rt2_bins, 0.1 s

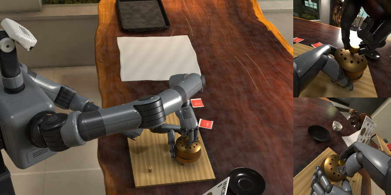R 588 -307 916, 1 0 -100, -37 -93 0, 20, tips 16 28 123, 25 64 125, 6 65 124, -14 43 56. L 587 -287 836, 0 -73 -68, -100 1 -1, 96, tips 17 13 122, 29 -110 122, 6 -104 126, -17 -100 121. Base. Camera -288 -1119 2100, 48 60 -64, 79 -61 3

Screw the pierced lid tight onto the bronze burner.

0 128 128 128 128 130 87 242 128 128 128 128 128 128 128 128 128 128 128 128 128 128 128 128 128 128 20 128 128 128 128 128 128 128 128 128 128 128 128 128 128 128
